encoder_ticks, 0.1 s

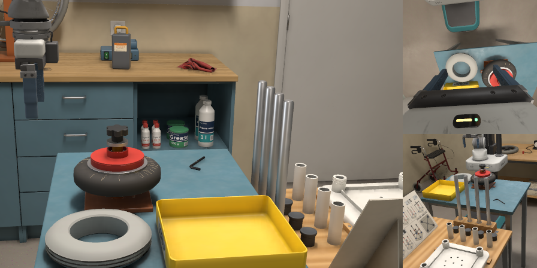R joints -13 -7 122 0 65 13, 392 79 275, 0 0 -100, 0 100 0, 110. Torso joints 489. Base. Camera 511 -932 534, 18 94 -30, 98 -18 4
1896,1972,3434,2048,2786,2200,110,489,0,0,2048

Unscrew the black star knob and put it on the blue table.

1889,1982,3423,2048,2788,2235,70,489,0,0,2048
